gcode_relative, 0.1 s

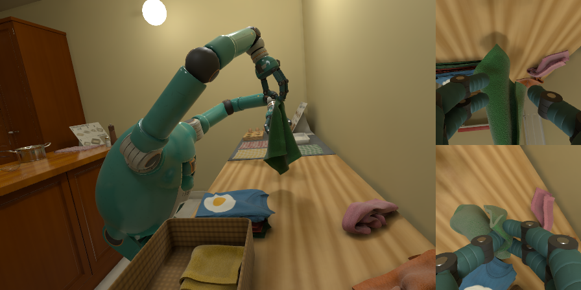R 538 -3 1143, 37 -6 -93, 75 -57 34, 0, tips 0 -12 145, 12 2 146, -12 4 147. L 526 182 985, 10 -76 -64, 99 2 13, 39, tips 0 29 146, 12 -27 147, -12 -28 147. Base. Camera 512 -887 1156, -24 95 -18, 97 22 -12

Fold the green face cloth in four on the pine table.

T2 G91 G1 X3.4 Y-14.9 Z-2.1 A-1.6 B0.6 C0.2 S31.9
T2 M100 (thumb) 0.0 4.8 2.0
T2 M100 (index) 0.0 -2.8 2.0
T2 M100 (middle) 0.0 -1.8 2.0
